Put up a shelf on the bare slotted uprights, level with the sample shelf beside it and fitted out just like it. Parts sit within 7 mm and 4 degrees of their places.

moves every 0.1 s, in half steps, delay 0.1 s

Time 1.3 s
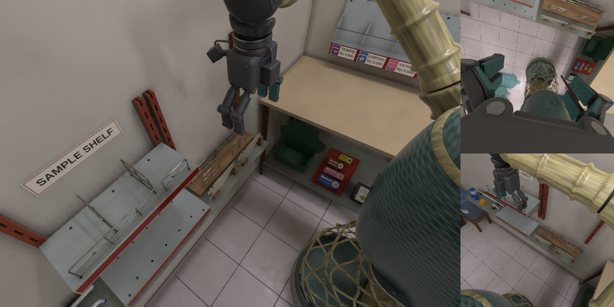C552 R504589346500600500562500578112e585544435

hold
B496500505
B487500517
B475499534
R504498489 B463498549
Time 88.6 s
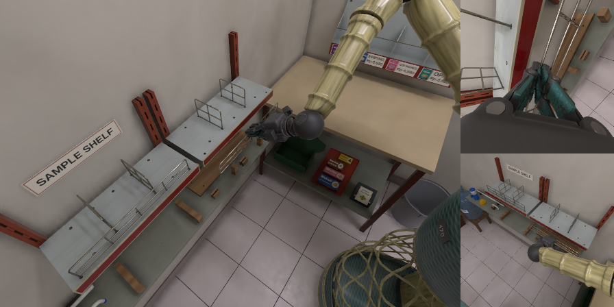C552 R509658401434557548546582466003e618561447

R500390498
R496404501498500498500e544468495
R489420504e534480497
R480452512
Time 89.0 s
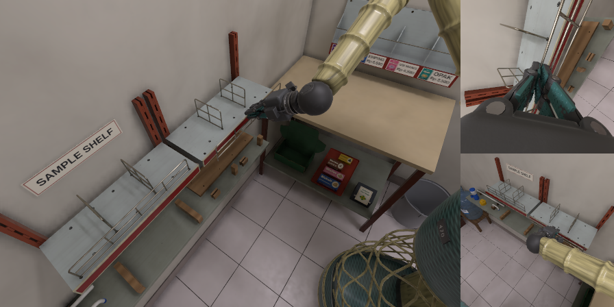C552 R509635401435559548547581465003e629551445

R474480513
R474502513502500502500
R476512513
R482514510
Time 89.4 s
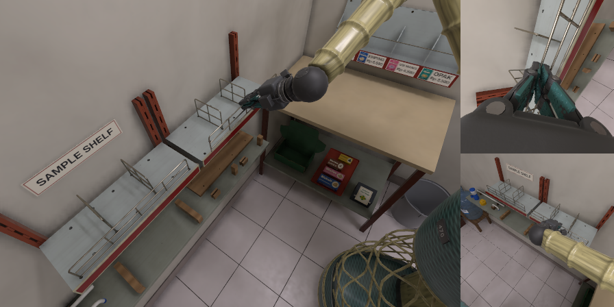C552 R504629404435559548547581465003e630550444

R489510504
R494504501
hold
hold
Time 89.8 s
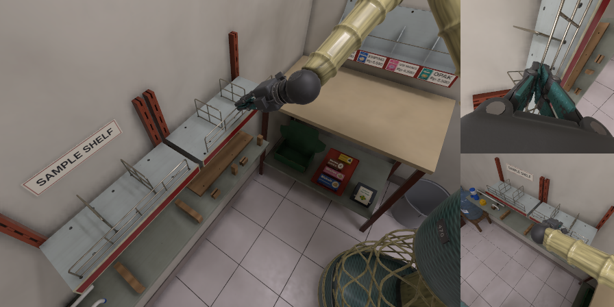C552 R501631405435558548547581466003e628551444

R502500500
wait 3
R496502503
R491506506
R487508509500500502500
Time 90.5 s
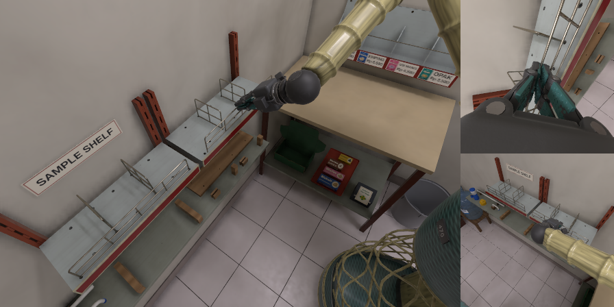C552 R501632405435558548547581466003e628551444

R488510511
R491508508
R494506503
R496506501
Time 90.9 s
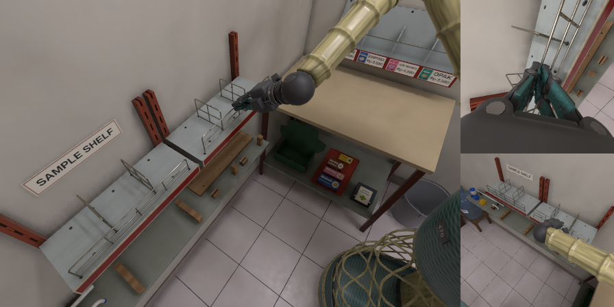C552 R498634408434558548546582466003e626553445

R498508498
R500508498
R502508500
R504512497503500504500
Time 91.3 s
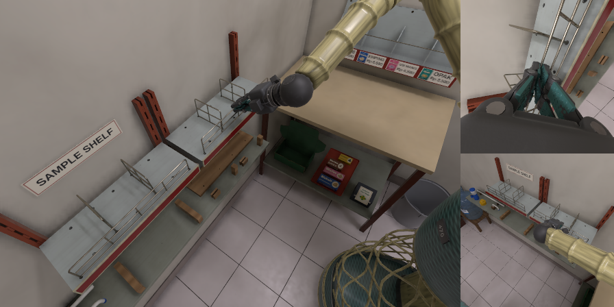C552 R498636408434558548546582466003e625554445

R506518497505500507500
R505518495508500509500
R505514495508500509500
hold
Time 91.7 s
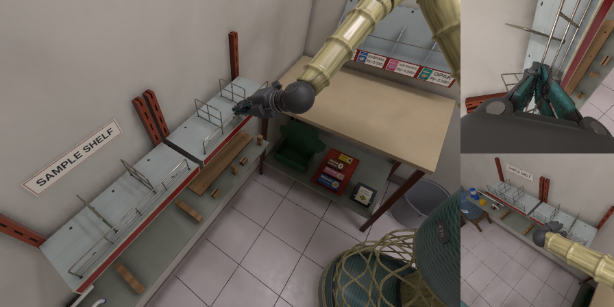C552 R499639407431552550542585469003e623555445

R502504498
R500504500500500500500
hold
hold
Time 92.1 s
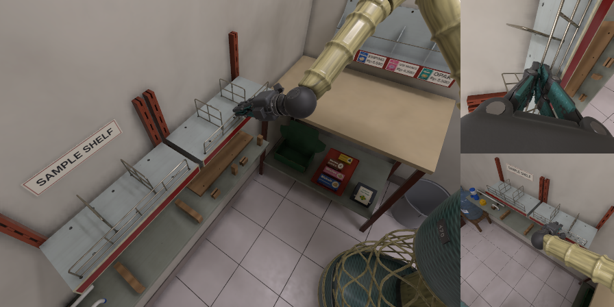C552 R499640407430550551540587471003e622555445

R500504500500500498509
hold
hold
R494500503
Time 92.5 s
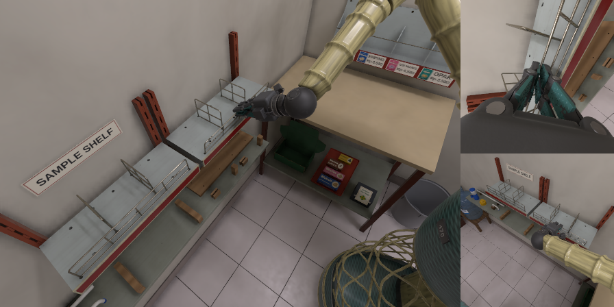C552 R499640407430550551541586471005e622556445

R493498504
R491500506
R491500506
hold
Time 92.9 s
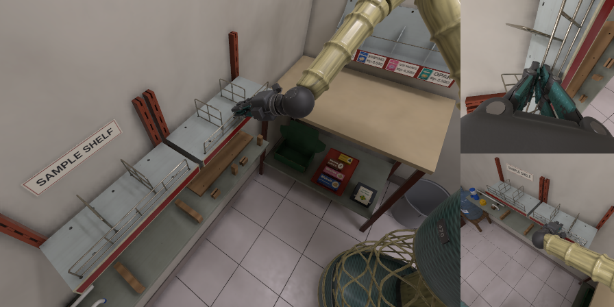C552 R498640408430550551541586471005e622556445

R496498501
hold
hold
hold
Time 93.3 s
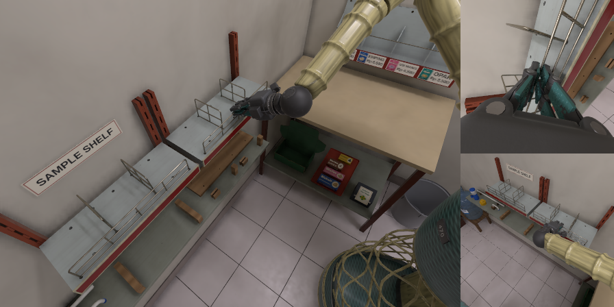C552 R497640409430550551541586471005e622556445

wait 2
R498500500
hold
R498500500
R500498500
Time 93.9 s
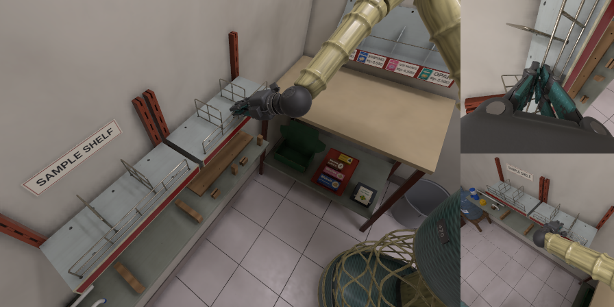C552 R496640409430550551541586471005e621556445

hold
hold
hold
R500500498500500500508
hold
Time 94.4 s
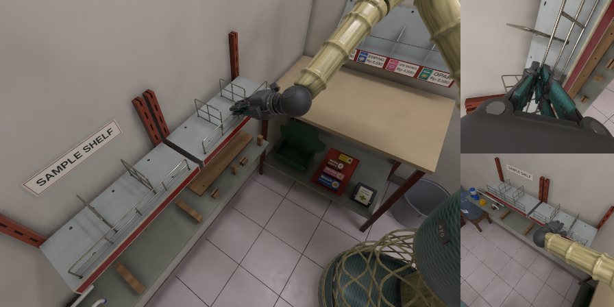C552 R496640409430550551541586471005e622556445

hold
hold
R506496497
R514488489
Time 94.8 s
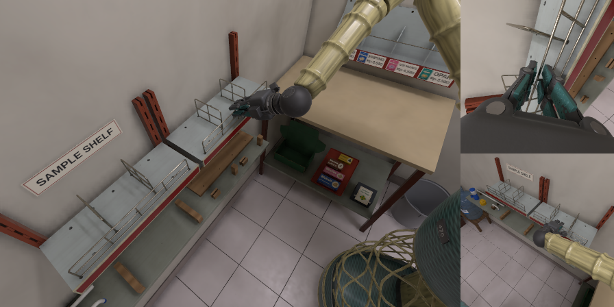C552 R496640409430550551541586471013e622556445

R530476478500500500513
R546466464
R557458456500500500536e532476498
R561456455
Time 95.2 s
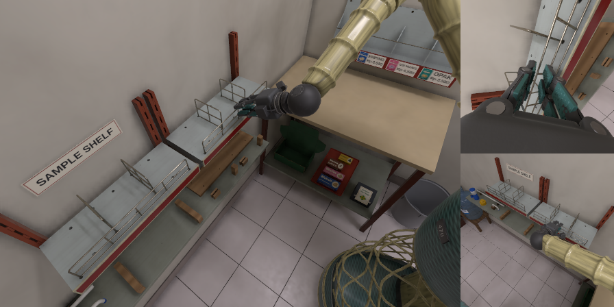C552 R502636405430550551541586471024e625553444

R553460459500502500517
R546466464
R533474473
R523482481500500500500
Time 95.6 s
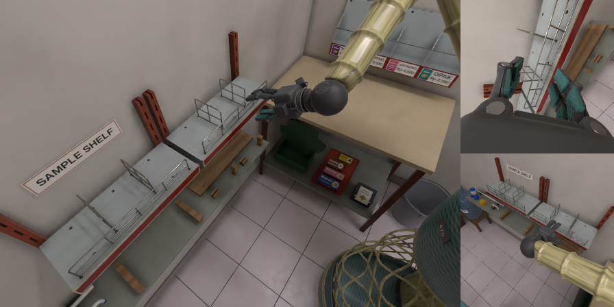C552 R514627396430550551540586470060e632547443

R513492491
hold
hold
hold
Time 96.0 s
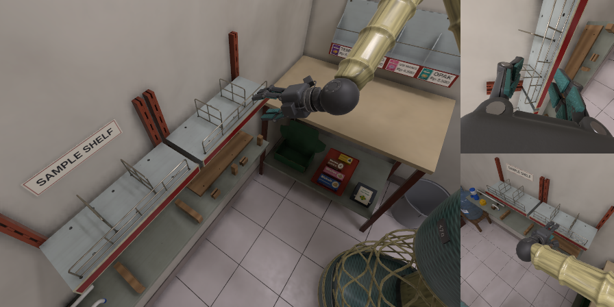C552 R517625394430550551540586470060e634546443

hold
hold
hold
hold
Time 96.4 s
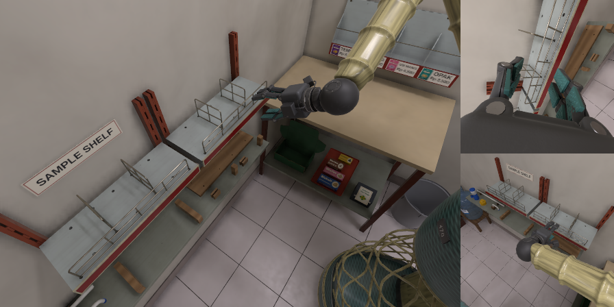C552 R517625394430550551540586470060e634546442

hold
hold
hold
hold
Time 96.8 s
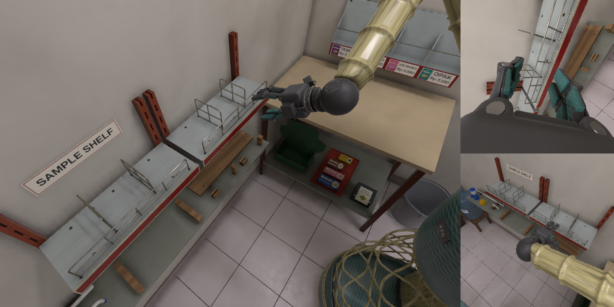C552 R517625394430550551540586470060e634546442

done
